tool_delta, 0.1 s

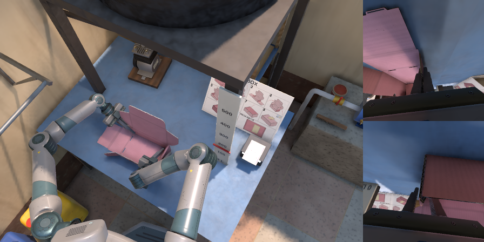R -185 1505 561, 40 59 70, -87 -1 50, 34. L -369 1519 698, 61 70 -36, 51 0 86, 3. Base. Camera 1548, -6 89 44, 100 7 0

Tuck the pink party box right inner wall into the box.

R494498512498500497499 L504499505501500501497 B500500500
